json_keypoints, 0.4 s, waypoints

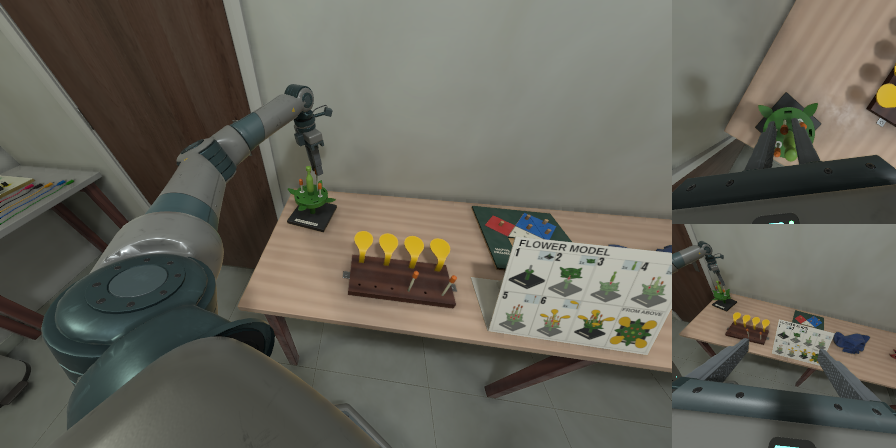R 352 -358 1480, 63 46 -62, 60 -80 2, 128. L 669 599 1059, 15 -7 -99, -34 -94 1, 29. Base. Head 39 44. Camera 118 52 1515, 55 45 -70, 63 -77 0
{"right": {"points": [276.6, -413.5, 1554.4, 307.6, -299.3, 1477.9, 397.0, -417.1, 1481.2]}, "left": {"points": [650.3, 606.4, 1177.7, 660.5, 575.4, 1059.6, 677.2, 621.7, 1059.2]}, "base": [0.0, 0.0, 0.000], "head": [0.686, 0.769]}

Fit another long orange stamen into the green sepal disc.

{"right": {"points": [276.2, -414.5, 1554.0, 307.3, -300.2, 1477.5, 396.7, -418.1, 1480.9]}, "left": {"points": [637.9, 583.1, 1224.4, 647.9, 551.6, 1106.5, 664.6, 597.8, 1105.8]}}
